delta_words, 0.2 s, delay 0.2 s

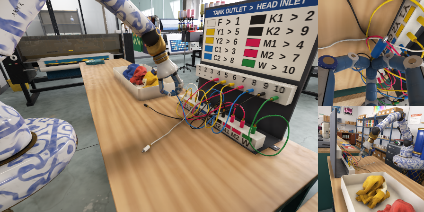R 71 244 617, 40 91 -6, 90 -38 19, 0, tips 0 -11 133, 9 5 132, -3 2 134. Base. Camera 1190, -1 44 90, 100 3 0

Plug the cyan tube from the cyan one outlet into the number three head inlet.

R left 30 down 31 near 15 tipnear 10 ccw 29 tipleft 11 close 1t500506496i493496495m510493492 B500500500
